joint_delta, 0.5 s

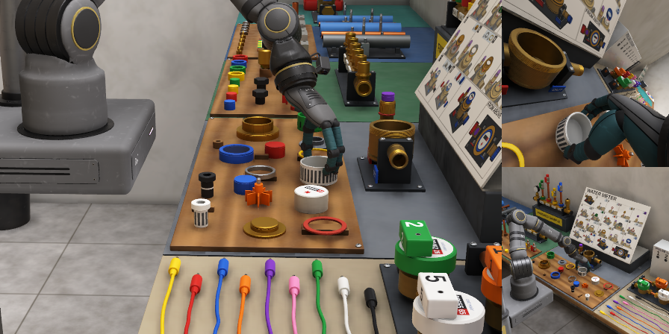R joints -63 45 -65 123 15 22 58, 458 -54 859, 0 1 -100, 49 -87 -1, 51, tips 13 5 104, 20 69 105, 6 69 105. Torso joints 531. Base. Camera 389 -1261 1264, -3 95 -32, 100 3 0

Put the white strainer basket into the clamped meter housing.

R452396417438425576412484t501519498i499490499m500491498
